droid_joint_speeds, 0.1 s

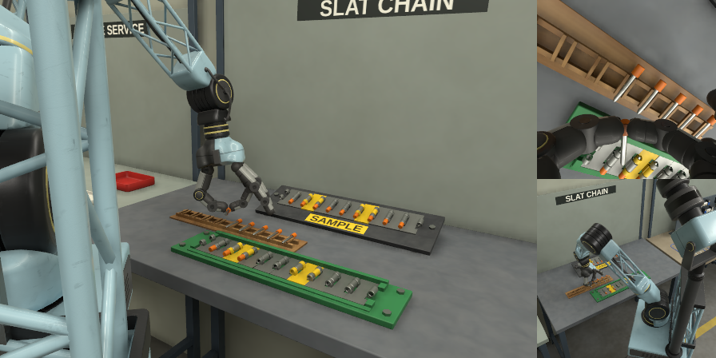R joints -8 37 -43 114 19 42 58, 551 -296 62, -15 -14 -98, -19 -97 17, 2, tips 0 -15 157, 30 94 176, 0 10 160, -30 98 175. Torso joints 504. Camera -375 -205 394, 95 -19 -26, -19 -98 2

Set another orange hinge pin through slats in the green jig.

[0.23, -0.46, 0.32, 0.57, -0.40, -0.75, -1.23, 1.00, 0.000, 0.000, 0.000, 0.000, 0.000, 0.000, 0.000, 0.000, 0.000, 0.000, 0.000, 0.000, 0.001]
